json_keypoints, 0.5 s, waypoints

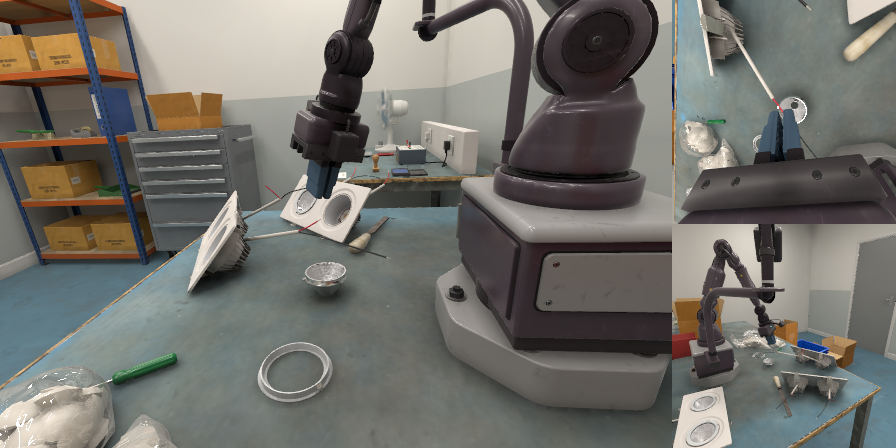R 280 -117 165, 29 -10 -95, -78 -60 -17, 4. Camera 201 362 272, 11 -94 -33, -99 -10 -5
{"arm": {"points": [245.0, -104.6, 278.7, 289.3, -109.9, 166.6, 270.5, -124.3, 162.5]}}

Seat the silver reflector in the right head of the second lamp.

{"arm": {"points": [244.6, -57.8, 253.9, 281.4, -55.0, 139.0, 267.0, -77.7, 137.0]}}
